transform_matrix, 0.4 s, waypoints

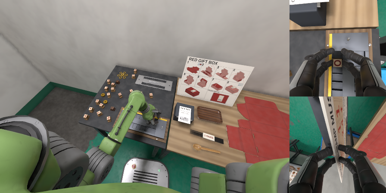R -18 -672 1117, -10 -36 -93, 98 14 -16, 0, tips 19 -7 145, 18 7 146, -18 7 146, -18 -6 146. L 400 -18 878, 3 -43 -90, -98 15 -11, 16, tips 18 16 146, 18 -16 147, -18 -17 147, -18 17 146. Base. Head 8 55. Camera 102 7 1555, 57 8 -82, 14 -99 0
right matrix: -0.182 0.978 -0.099 -0.018 0.923 0.136 -0.359 -0.672 -0.338 -0.157 -0.928 1.117; gripper: 0.000; thumb: 0.019 -0.007 0.145; index: 0.018 0.007 0.146; middle: -0.018 0.007 0.146; ring: -0.018 -0.006 0.146
left matrix: -0.183 -0.983 0.031 0.400 -0.891 0.152 -0.427 -0.018 0.415 -0.106 -0.903 0.878; gripper: 0.016; thumb: 0.018 0.016 0.146; index: 0.018 -0.016 0.147; middle: -0.018 -0.017 0.147; ring: -0.018 0.017 0.146
base: 0.000 0.000 0.000
head: 0.140 0.959

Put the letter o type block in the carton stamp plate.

right matrix: -0.184 0.977 -0.105 -0.017 0.923 0.135 -0.361 -0.672 -0.339 -0.163 -0.926 1.119; gripper: 0.001; thumb: 0.019 0.016 0.131; index: 0.019 -0.029 0.122; middle: -0.017 -0.028 0.123; ring: -0.018 0.032 0.116
left matrix: -0.130 -0.989 -0.068 0.406 -0.842 0.147 -0.520 -0.013 0.524 -0.011 -0.852 0.874; thumb: 0.018 0.016 0.147; middle: -0.018 0.011 0.134; ring: -0.018 -0.009 0.134
